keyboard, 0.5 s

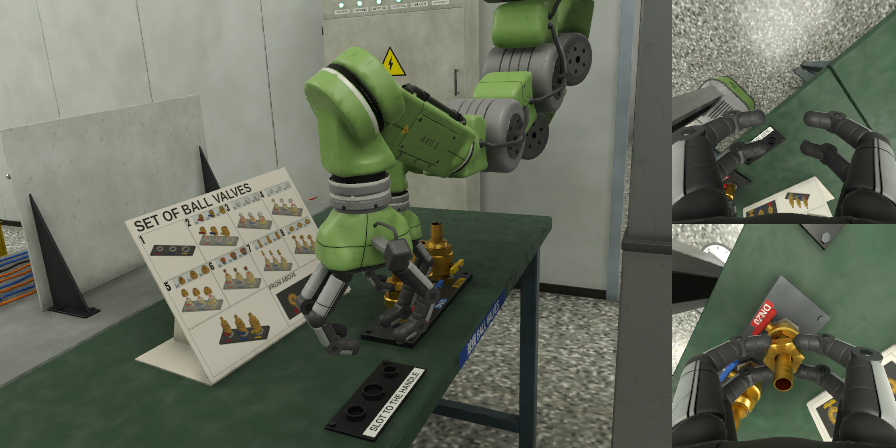R 77 449 1058, 0 100 0, -98 0 -18, 21, tips 19 -19 130, 18 17 131, -18 19 130, -18 -18 131. L 13 311 593, 0 100 0, -94 0 -33, 37, tips 19 27 130, 18 -26 131, -18 -26 130, -18 26 131. Base. Camera 532, -2 29 96, 100 8 0

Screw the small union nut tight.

R> q2 z2 thumb 1 -12 6 index 0 20 12 middle 0 19 10 ring 0 -18 10
